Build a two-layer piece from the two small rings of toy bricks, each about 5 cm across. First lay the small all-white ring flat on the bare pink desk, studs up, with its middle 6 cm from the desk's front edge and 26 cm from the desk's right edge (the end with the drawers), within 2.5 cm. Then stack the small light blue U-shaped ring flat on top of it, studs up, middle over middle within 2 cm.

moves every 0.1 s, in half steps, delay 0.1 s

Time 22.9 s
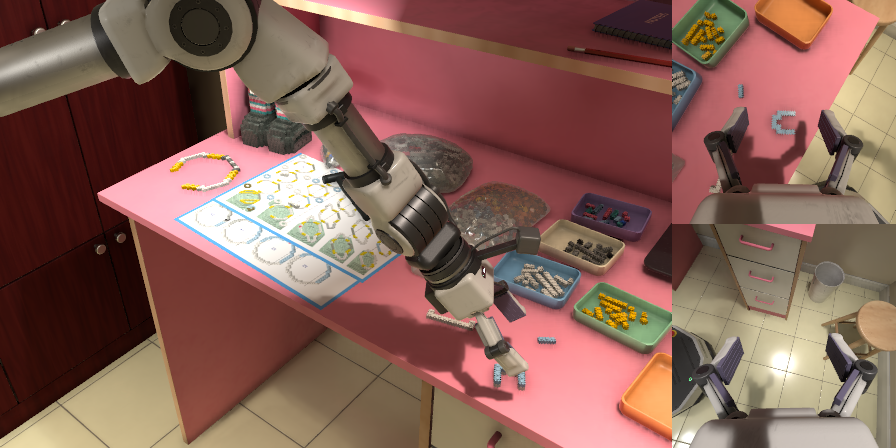C534 R528637282538566565590489459096e459538243 L549650406562578488480501402092e467547410

L459454509
L473472506
L485486502
L493496502
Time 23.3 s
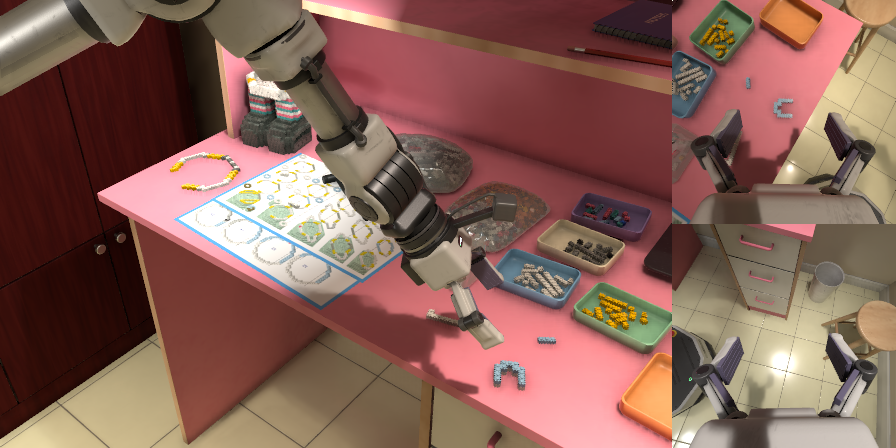C534 R528637282538566565590489459096e459538243 L543641407562578488480500402096e462536411

hold
hold
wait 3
L499498501
hold
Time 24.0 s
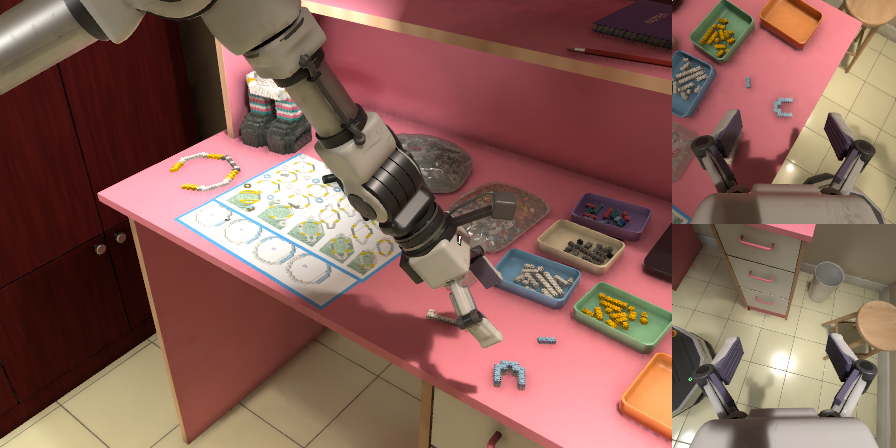C534 R528637282538566565590489458096e459538243 L542641407562578488480500402096e461535411

hold
hold
hold
hold
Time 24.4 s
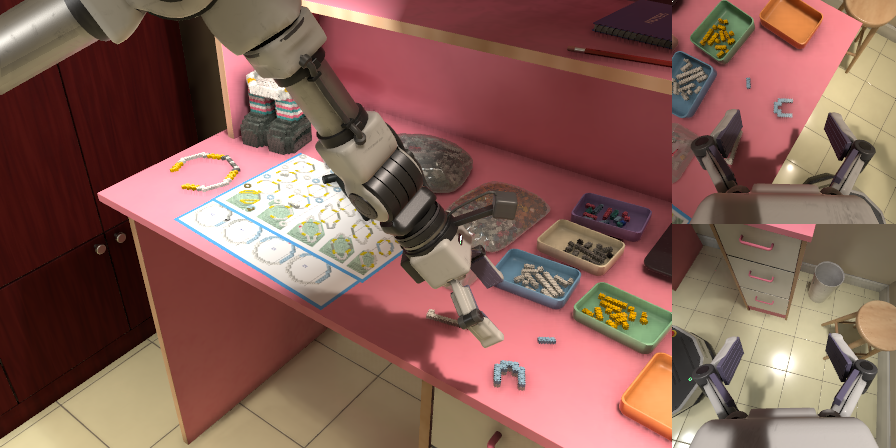C534 R528637282538566565590489458096e459538243 L543641407562578488480500402096e461535411

hold
hold
hold
hold
